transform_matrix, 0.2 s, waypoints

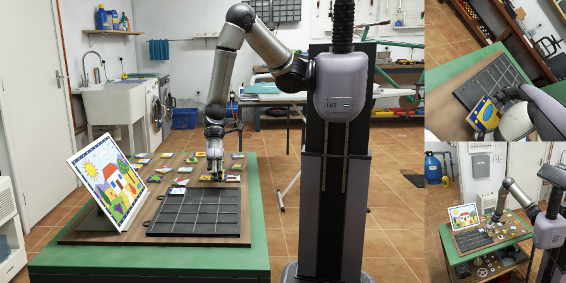R 349 -343 864, -8 -2 -100, 97 24 -8, 46, tips 13 9 105, 20 67 105, 6 67 105, -8 36 47. Base. Camera 1337 -6 1266, -91 -32 -27, -33 94 -4
matrix: -0.240 0.967 -0.081 0.349 0.971 0.239 -0.023 -0.343 -0.003 -0.084 -0.996 0.864; gripper: 0.046; thumb: 0.013 0.009 0.105; index: 0.020 0.067 0.105; middle: 0.006 0.067 0.105; ring: -0.008 0.036 0.047
base: 0.000 0.000 0.000

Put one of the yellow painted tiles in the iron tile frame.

matrix: -0.249 0.964 -0.092 0.377 0.969 0.248 -0.020 -0.302 0.004 -0.094 -0.996 0.849; gripper: 0.031; thumb: 0.014 0.020 0.104; index: 0.020 0.062 0.105; middle: 0.005 0.061 0.104; ring: -0.008 0.035 0.047
base: 0.000 0.000 0.001
